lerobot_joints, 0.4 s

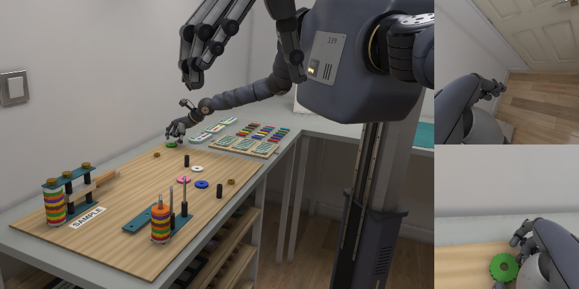R joints -28 48 22 71 45 -24 58, 354 -697 881, 44 16 -88, 34 -94 0, 36, tips 15 12 112, 15 82 112, 6 44 74, -10 41 66, -22 39 59. L joints 70 74 -30 107 79 -98 25, 480 414 1362, 0 0 -100, -100 0 0, 96, tips 15 12 123, 21 -106 124, 4 -106 125, -13 -107 122, -28 -104 102. Torso joints 871. Camera 623 767 1423, -29 -89 -35, -96 29 4
{"right_j1.pos": -27.9, "right_j2.pos": 47.8, "right_j3.pos": 22.0, "right_j4.pos": 71.2, "right_j5.pos": 44.7, "right_j6.pos": -23.7, "right_j7.pos": 58.3, "right_grip.pos": 37, "right_thumb_x.pos": 15.1, "right_thumb_y.pos": 11.8, "right_thumb_z.pos": 111.7, "right_index_x.pos": 15.0, "right_index_y.pos": 81.8, "right_index_z.pos": 112.5, "right_middle_x.pos": 6.4, "right_middle_y.pos": 43.6, "right_middle_z.pos": 74.2, "right_ring_x.pos": -9.8, "right_ring_y.pos": 40.6, "right_ring_z.pos": 65.8, "right_little_x.pos": -21.7, "right_little_y.pos": 38.8, "right_little_z.pos": 59.3, "left_j1.pos": 70.2, "left_j2.pos": 74.5, "left_j3.pos": -30.1, "left_j4.pos": 107.3, "left_j5.pos": 78.8, "left_j6.pos": -97.7, "left_j7.pos": 24.8, "left_grip.pos": 100, "left_thumb_x.pos": 15.1, "left_thumb_y.pos": 12.0, "left_thumb_z.pos": 123.1, "left_index_x.pos": 21.1, "left_index_y.pos": -105.7, "left_index_z.pos": 124.2, "left_middle_x.pos": 4.0, "left_middle_y.pos": -106.2, "left_middle_z.pos": 125.3, "left_ring_x.pos": -12.5, "left_ring_y.pos": -106.9, "left_ring_z.pos": 121.5, "left_little_x.pos": -28.1, "left_little_y.pos": -104.4, "left_little_z.pos": 102.2, "t1.pos": 870.7}

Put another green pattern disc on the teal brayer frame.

{"right_j1.pos": -24.3, "right_j2.pos": 46.9, "right_j3.pos": 18.4, "right_j4.pos": 66.7, "right_j5.pos": 45.3, "right_j6.pos": -21.0, "right_j7.pos": 56.4, "right_grip.pos": 38, "right_thumb_x.pos": 15.0, "right_thumb_y.pos": 11.6, "right_thumb_z.pos": 112.1, "right_index_x.pos": 15.1, "right_index_y.pos": 81.8, "right_index_z.pos": 113.0, "right_middle_x.pos": 6.4, "right_middle_y.pos": 43.1, "right_middle_z.pos": 74.1, "right_ring_x.pos": -9.9, "right_ring_y.pos": 40.8, "right_ring_z.pos": 65.7, "right_little_x.pos": -21.4, "right_little_y.pos": 38.8, "right_little_z.pos": 59.3, "left_j1.pos": 70.2, "left_j2.pos": 74.4, "left_j3.pos": -30.1, "left_j4.pos": 107.4, "left_j5.pos": 78.7, "left_j6.pos": -97.7, "left_j7.pos": 24.9, "left_grip.pos": 100, "left_thumb_x.pos": 15.1, "left_thumb_y.pos": 12.0, "left_thumb_z.pos": 123.1, "left_index_x.pos": 21.1, "left_index_y.pos": -105.7, "left_index_z.pos": 124.2, "left_middle_x.pos": 4.0, "left_middle_y.pos": -106.2, "left_middle_z.pos": 125.3, "left_ring_x.pos": -12.5, "left_ring_y.pos": -106.9, "left_ring_z.pos": 121.5, "left_little_x.pos": -28.1, "left_little_y.pos": -104.4, "left_little_z.pos": 102.2, "t1.pos": 870.8}
